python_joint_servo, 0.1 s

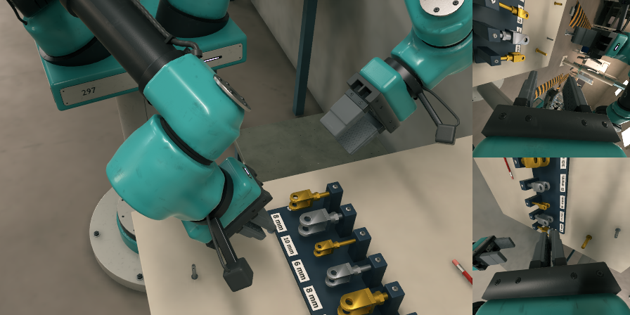R joints -11 56 58 20 64 2, 776 -52 976, 1 62 -78, 0 -78 -62, 7. L joints -4 45 73 38 63 -13, 714 110 1015, 3 -81 -59, 2 -59 81, 46. Camera 1130 -248 1497, -64 30 -71, 42 91 0
right.servo_j([-0.189, 0.975, 1.013, 0.354, 1.109, 0.034])
right.gripper.move(0.007)
left.servo_j([-0.067, 0.782, 1.273, 0.672, 1.105, -0.221])
left.gripper.move(0.046)

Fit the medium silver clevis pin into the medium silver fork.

right.servo_j([-0.147, 0.951, 1.041, 0.537, 1.125, -0.084])
right.gripper.move(0.000)
left.servo_j([-0.040, 0.827, 1.243, 0.841, 1.145, -0.317])
